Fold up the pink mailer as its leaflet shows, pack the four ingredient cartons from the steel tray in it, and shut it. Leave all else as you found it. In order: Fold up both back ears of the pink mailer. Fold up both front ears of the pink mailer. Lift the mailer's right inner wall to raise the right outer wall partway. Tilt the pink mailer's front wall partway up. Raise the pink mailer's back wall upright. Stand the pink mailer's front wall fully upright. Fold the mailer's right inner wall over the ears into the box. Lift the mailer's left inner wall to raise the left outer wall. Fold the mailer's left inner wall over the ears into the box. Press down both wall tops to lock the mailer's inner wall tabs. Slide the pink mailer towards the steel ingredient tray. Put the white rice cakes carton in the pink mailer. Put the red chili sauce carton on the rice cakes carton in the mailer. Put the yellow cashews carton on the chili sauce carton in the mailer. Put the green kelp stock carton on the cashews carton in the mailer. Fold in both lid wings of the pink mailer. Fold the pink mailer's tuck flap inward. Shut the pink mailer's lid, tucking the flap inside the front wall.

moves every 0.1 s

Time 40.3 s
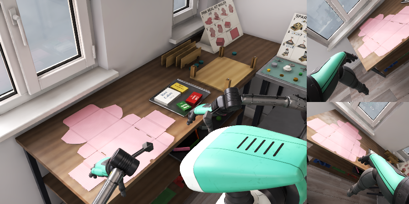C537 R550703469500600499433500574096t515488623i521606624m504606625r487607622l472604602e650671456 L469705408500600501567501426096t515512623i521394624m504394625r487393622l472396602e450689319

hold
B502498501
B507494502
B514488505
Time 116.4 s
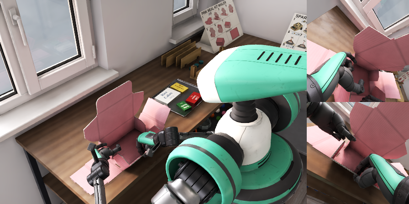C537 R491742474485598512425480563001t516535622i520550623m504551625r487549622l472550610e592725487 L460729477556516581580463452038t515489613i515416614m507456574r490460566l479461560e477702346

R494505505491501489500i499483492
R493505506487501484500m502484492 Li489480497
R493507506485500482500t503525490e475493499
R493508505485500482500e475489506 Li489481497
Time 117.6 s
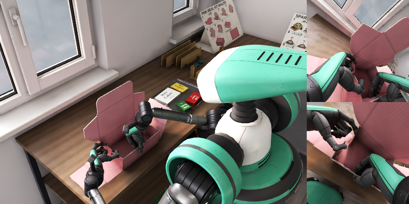C537 R487741478525594478428533561004t516532623i521550624m502551626r488548622l473549609e571714494 L459733476566514573574497433039t518490613i515416615m507456574r490460566l479461560e491719355

R504507497508501508500t500499500i500500499m500501499r500501500l500502500e516501512 Li489480496
R505495497511500512500t500499500i500502500m500502500r500502500l500503500e517500514 Lt494498500i490485496
R505477498510500512500t500497500i500502500m500503500r501504500l500504500 Lt490497500i490489497
R505461502509499512500t500491501i500513500m500511499r500512499l500513500 Lt489496499i490492497
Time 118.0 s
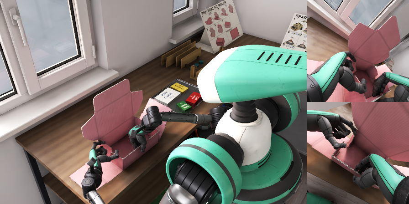C537 R488737478510599491425513564010t515530623i521554625m502555626r487553623l473552609e576714498 L458733476568513572573504431044t522491614i515408615m507456574r490460566l479461560e492720357

R506454505510496513500t500486501i500520499m501518498r500526499l500518500 Lt491497499i490495498
R513457514510489515500t500482501i499525499m502524499r501526499l500524500 Lt489498499i490496498
R523463524510481516500t500481501i499520500m502521500r500521499l499520501 Lt488500499i490497498
R530469532509474517500t500482501i500516501m501518501r500514500l500518500 Li491498499
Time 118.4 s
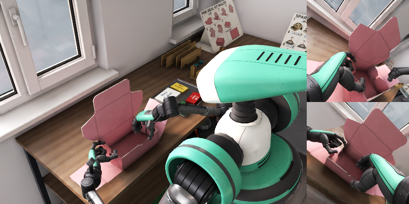C537 R494719483489599505416487553055t515510624i521580624m504580625r488581621l472578610e587711507 L458733476568513572573503431037t519486613i514412614m507456574r490460566l479461560e492720357

R533474536507470516500t500483501i500515501m500516501r499514500l501514498 Lt488502499i491497499
R532480539504469514500t500485499i500515500m500516500r500513500l501513496 Lt488503499i492496499
R529486539501469512500t500490498i500514499m500514499r500512500l501511496 Lt487504499i492495499
R525489537500472510500r500508500l500508496 Lt487505499i493495500
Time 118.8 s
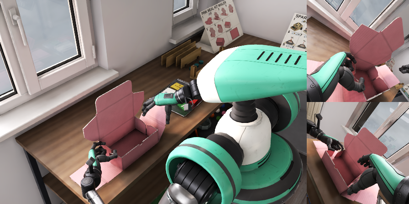C537 R507710497466594502407466511095t515490624i521600625m504600625r488599622l473596606e625694518 L458733476568513572573502431035t518486613i514416614m507456574r490460566l479461560e492720357

R519491532499478509500i500503500r500506500l499507497 Lt486505499
R514493528499482508500t500499500m500501500 Lt485505499
R512495527499484506500t500502500e519474497 Lt485505499
R512497530499484506500e513495494 Lt484505498
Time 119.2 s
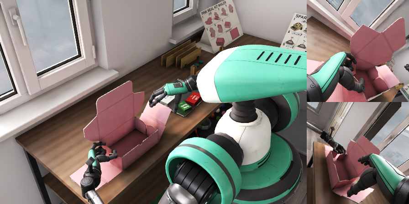C537 R515706508456590492412456485096t515488623i521604625m504604625r488604622l472601604e641675518 L457733476568513572573501431035t518487613i514418614m507456574r490460566l479461560e492720357

R514502533498483507500t500502501e506516492 Lt483505498
R516506536497482507500e499533490 Lt483505498
R518511539496482508500 Li493493499
R521518545495481508500
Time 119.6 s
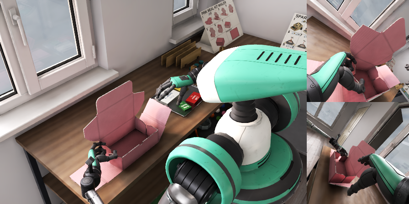C537 R523707522451584478423446467096t515490624i521603625m504604625r488604622l472601604e641685514 L457733476568514572573501432037t518489613i514418614m507456574r490460566l479461560e491719357

R523527549495481508500 Lt483505498
R522531550495481508500 Li494492499
R516535539495483507500 Lt483505499
R506539520496488504500
